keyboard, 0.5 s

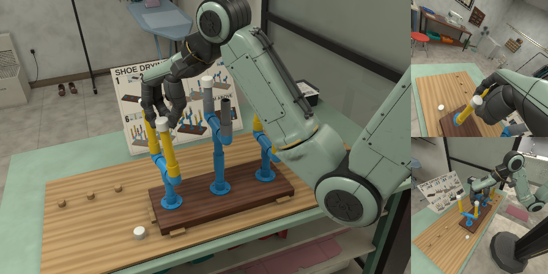R -103 369 625, -7 100 0, -78 -5 62, 4, tips 14 46 146, 33 80 152, 6 57 144, -13 51 67. Base. Camera 695, -3 55 83, 100 6 0

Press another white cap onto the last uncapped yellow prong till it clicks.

> x4
